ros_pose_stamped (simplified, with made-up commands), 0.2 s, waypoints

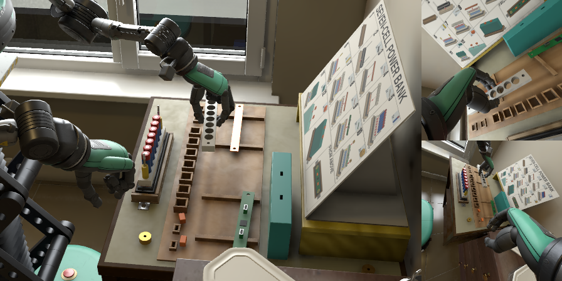R 378 -301 1022, 1 -1 -100, 61 79 0, 22, tips 15 29 124, 24 66 126, 6 65 126, -10 40 66, -21 39 60. L 510 102 898, 0 -1 -100, -100 -6 0, 23, tips 15 -25 125, 24 -64 126, 6 -64 125, -10 -41 57, -22 -41 52. Base. Camera 627 -1024 1714, -8 79 -61, 99 11 0
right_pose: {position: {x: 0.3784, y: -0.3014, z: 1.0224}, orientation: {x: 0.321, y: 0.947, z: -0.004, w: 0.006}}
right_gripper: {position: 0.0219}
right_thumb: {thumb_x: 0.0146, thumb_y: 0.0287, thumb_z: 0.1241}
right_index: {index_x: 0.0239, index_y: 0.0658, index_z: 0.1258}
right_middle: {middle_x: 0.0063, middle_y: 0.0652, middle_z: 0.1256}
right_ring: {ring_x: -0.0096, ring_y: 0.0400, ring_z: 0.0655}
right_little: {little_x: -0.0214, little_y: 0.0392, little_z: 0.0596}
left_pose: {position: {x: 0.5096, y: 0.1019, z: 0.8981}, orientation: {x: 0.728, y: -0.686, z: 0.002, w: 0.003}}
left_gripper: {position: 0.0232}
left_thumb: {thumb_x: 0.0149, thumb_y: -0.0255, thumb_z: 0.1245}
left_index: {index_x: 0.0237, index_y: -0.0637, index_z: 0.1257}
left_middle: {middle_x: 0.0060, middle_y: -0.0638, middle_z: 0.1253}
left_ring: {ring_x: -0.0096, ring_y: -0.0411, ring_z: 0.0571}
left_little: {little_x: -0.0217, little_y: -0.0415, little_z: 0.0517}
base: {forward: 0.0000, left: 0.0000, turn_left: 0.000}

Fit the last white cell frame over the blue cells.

right_pose: {position: {x: 0.3785, y: -0.3005, z: 1.0216}, orientation: {x: 0.322, y: 0.947, z: -0.004, w: 0.006}}
right_gripper: {position: 0.0215}
right_thumb: {thumb_x: 0.0147, thumb_y: 0.0283, thumb_z: 0.1241}
right_index: {index_x: 0.0239, index_y: 0.0659, index_z: 0.1258}
right_middle: {middle_x: 0.0063, middle_y: 0.0648, middle_z: 0.1255}
right_ring: {ring_x: -0.0096, ring_y: 0.0400, ring_z: 0.0647}
right_little: {little_x: -0.0208, little_y: 0.0393, little_z: 0.0586}
left_pose: {position: {x: 0.4621, y: 0.0766, z: 0.9181}, orientation: {x: 0.742, y: -0.671, z: 0.000, w: 0.003}}
left_gripper: {position: 0.0088}
left_thumb: {thumb_x: 0.0168, thumb_y: -0.0404, thumb_z: 0.1205}
left_index: {index_x: 0.0226, index_y: -0.0558, index_z: 0.1235}
left_middle: {middle_x: 0.0058, middle_y: -0.0577, middle_z: 0.1235}
left_ring: {ring_x: -0.0106, ring_y: -0.0421, ring_z: 0.0561}
left_little: {little_x: -0.0215, little_y: -0.0416, little_z: 0.0512}
base: {forward: 0.0005, left: 0.0000, turn_left: 0.000}
